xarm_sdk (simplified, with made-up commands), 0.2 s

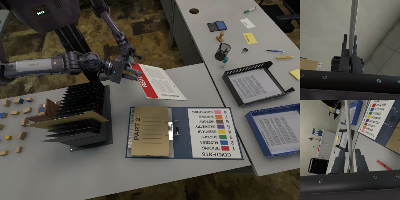R 596 202 1077, 58 72 -37, 17 -56 -81, 22. L 489 222 1042, 93 -20 32, -16 56 81, 4. Base. Camera 982 62 1616, -41 20 -89, 52 85 -5
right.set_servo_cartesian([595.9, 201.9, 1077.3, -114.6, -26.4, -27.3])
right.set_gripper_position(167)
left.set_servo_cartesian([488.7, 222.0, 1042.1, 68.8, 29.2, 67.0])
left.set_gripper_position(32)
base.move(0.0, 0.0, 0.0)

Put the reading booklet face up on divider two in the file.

right.set_servo_cartesian([595.7, 201.7, 1077.2, -114.8, -26.3, -27.3])
right.set_gripper_position(193)
left.set_servo_cartesian([488.3, 221.8, 1043.6, 68.2, 28.9, 66.8])
left.set_gripper_position(0)
base.move(0.0, 0.1, 0.0)
